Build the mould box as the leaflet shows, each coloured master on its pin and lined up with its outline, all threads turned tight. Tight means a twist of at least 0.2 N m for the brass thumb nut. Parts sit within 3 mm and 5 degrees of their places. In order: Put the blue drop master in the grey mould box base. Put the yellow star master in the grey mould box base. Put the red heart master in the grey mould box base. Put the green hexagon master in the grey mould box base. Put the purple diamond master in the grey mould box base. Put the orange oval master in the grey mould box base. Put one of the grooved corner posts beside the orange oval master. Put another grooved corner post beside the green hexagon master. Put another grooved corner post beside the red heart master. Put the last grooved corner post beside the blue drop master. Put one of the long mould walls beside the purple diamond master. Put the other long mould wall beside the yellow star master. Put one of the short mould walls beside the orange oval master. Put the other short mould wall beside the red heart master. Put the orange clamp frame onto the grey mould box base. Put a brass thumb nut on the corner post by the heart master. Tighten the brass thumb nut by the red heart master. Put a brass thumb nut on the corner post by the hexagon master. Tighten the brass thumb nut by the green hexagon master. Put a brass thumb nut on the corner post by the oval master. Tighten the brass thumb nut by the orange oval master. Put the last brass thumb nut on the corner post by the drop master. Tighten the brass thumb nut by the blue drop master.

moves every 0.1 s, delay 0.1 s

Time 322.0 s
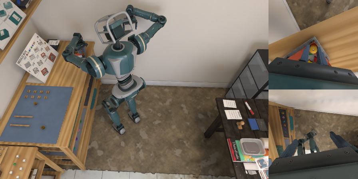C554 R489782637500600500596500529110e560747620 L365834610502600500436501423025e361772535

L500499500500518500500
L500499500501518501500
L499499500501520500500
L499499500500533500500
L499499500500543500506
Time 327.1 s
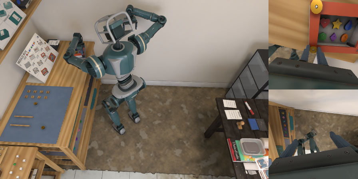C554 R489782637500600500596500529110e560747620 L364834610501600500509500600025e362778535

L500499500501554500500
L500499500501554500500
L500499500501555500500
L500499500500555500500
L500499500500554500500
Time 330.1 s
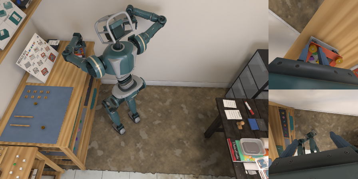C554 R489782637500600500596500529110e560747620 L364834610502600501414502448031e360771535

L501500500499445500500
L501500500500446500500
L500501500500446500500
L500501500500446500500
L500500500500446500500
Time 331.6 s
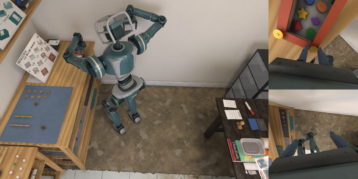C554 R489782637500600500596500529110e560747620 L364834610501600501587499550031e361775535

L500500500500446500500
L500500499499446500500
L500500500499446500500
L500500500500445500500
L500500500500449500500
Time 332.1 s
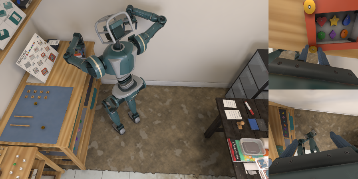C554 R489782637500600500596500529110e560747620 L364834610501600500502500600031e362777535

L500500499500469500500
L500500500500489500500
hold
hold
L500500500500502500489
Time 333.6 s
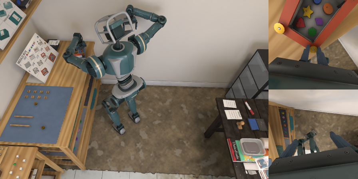C554 R489782637500600500596500529110e560747620 L364834610501600500589499546024e361775535

L500499501500554500500
L500499501500553500500
L500499501500553500500
L500499500500553500500
L500499500500551500500
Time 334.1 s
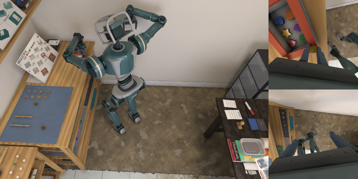C554 R489782637500600500596500529110e560747620 L364834610501600500586499448024e361774535

L500499500500539500500
L500499501500527500500
L500499501500521500500
L500499501500520500500
L500499500500520500500
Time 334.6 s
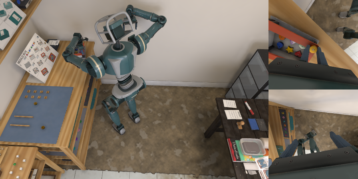C554 R489782637500600500596500529110e560747620 L364834610501600500540500408024e361773535

L500499500500520500500
L500499500500520500500
L500499501500519500500
L500499501500515500500
L500500500500499500500
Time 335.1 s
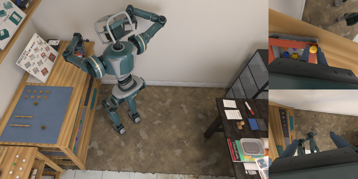C554 R489782637500600500596500529110e560747620 L364834610501600500505500400024e361772535

hold
hold
L500500500500498500500
hold
L500500500500499500500
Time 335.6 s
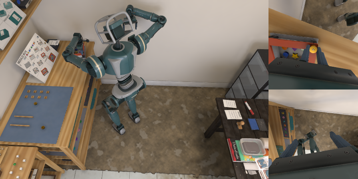C554 R489782637500600500596500529110e560747620 L364834610501600500508500400024e361772535

L500500500500504500500
L500500500500511500500
L500500500500511500500
hold
hold
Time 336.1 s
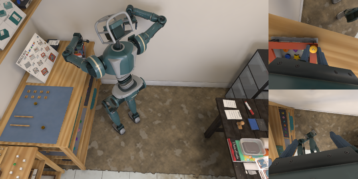C554 R489782637500600500596500529110e560747620 L364834610501600500498500400024e361772535

L500500500500501500510
hold
hold
hold
L500499500
L500492499
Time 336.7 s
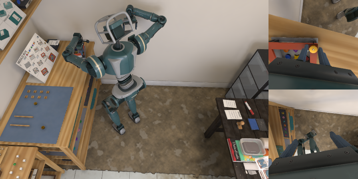C554 R489782637500600500596500529110e560747620 L364834610501600500498500400034e361772535

L500482498500498500508
L496480485500492500500
L492484467500486500500
L487490451500479500500
L485495441500473500500
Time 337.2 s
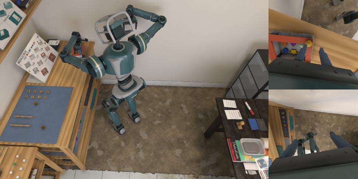C554 R489782637500600500596500529110e560747620 L363827603501600500509500400042e355769528

L485499436500469499500
L484500435500467499500
L484500435500465499500
L484501435500462499500
L484501435499460500500
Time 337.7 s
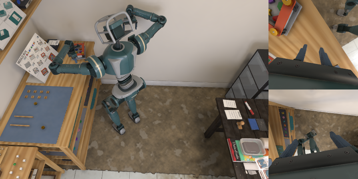C554 R489782637500600500596500529110e560747620 L354825568500600502563501422042e344768493

L484501434499459500500
L484500435500459499500
L484500435500458499500
L484500435500457500500
L484501435500456500500
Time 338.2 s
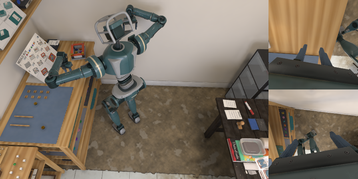C554 R489782637500600500596500529110e560747620 L346825532500600502599500489042e351764457

L484501435500455499500
L484500435500455499500
L484500435499456500500e537487463
L484500435499457500500e539490466
L484500435500457500500
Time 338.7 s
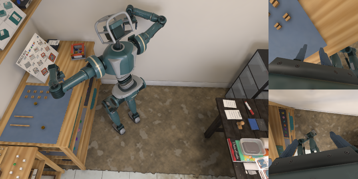C554 R489782637500600500596500529110e560747620 L338825496499600501573499568042e371755430

L485500435500457500500
L485500435499458500500
L485500435499460499500e524495488
L485500435500461499500e519500491
L485500436500462500500e516499493
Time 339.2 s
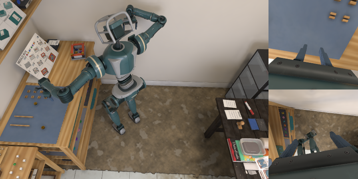C554 R489782637500600500596500529110e560747620 L329825461499600501500499600042e388750419

L485500436499464500500e510499496
L485500436499466500500e502500499
L485502436499468500500e497502501
L485504437499471500500e491506503
L487509448499477500500e488508505
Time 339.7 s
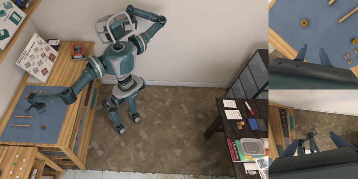C554 R489782637500600500596500529110e560747620 L321826425500600501436500577042e392751417

L491516461499483500500e486509506
L494518478499489500500e489509505
L497516492499495501500
L499512498
L499508500500500500500
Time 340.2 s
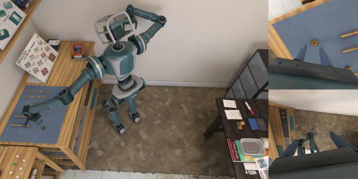C554 R489782637500600500596500529110e560747620 L316833406500600500416500555042e386755420

hold
L500501501
hold
hold
hold
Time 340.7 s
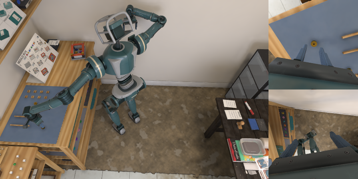C554 R489782637500600500596500529110e560747620 L316836407500600500416500555042e386756420

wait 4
L499511500
L498522501500501500500
L498524502
L499520501
L499514500
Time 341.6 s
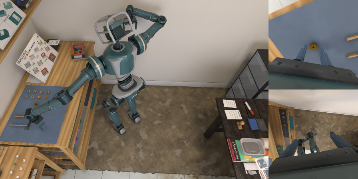C554 R489782637500600500596500529110e560747620 L316844407500600500417500555042e383758421

L500509500
L500504500
hold
L500500500
hold
L500500500500500500460
L500500500500500500460
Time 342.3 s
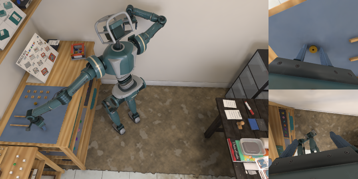C554 R489782637500600500596500529110e560747620 L316848407500600500417500555042e381760422

L500500500500500500463
hold
hold
hold
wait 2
L500487500e506499495
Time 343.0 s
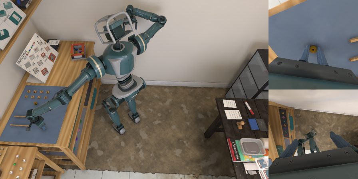C554 R489782637500600500596500529110e560747620 L316848407500600500417500555025e381760422

L501473503
L502460512500501500500
L503453526500502500500
L504462543500502500500
L505476558500502500500e508491497
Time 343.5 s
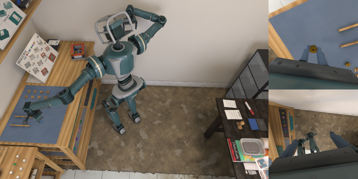C554 R489782637500600500596500529110e560747620 L316829415499600500418500557025e387753419

L506489566501503499500
L506497567501503499500
L506500568501504500500
L506500569501504500500
L507500568500503500500e479507511
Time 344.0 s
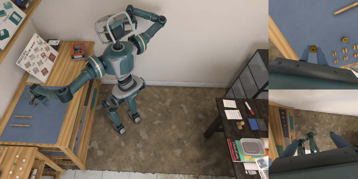C554 R489782637500600500596500529110e560747620 L320824451500600500422500562025e386750420

L507500568500503500500
L506499568501504500500
L507499568501504500500
L507499568500503500500
L506500567500503500500
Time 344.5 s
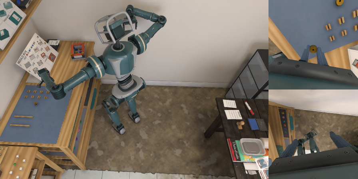C554 R489782637500600500596500529110e560747620 L324824489500600500426500567025e371754430

L506500567501503500500
L506499563501502500500
L506499551
L504499536500501500500
L502499518
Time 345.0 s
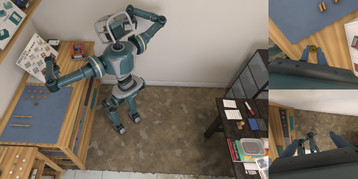C554 R489782637500600500596500529110e560747620 L327824521500600500428500570025e354763450

hold
L500500500501500500500
hold
hold
B500500499
B504502491
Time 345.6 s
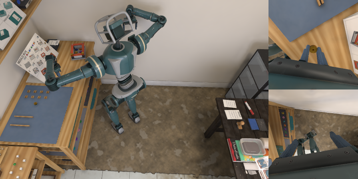C554 R489782637500600500596500529110e560747620 L327824524500600500429500570025e352764454

B510504475
B517507458
B522509446
L499500500 B525511438
B526511435
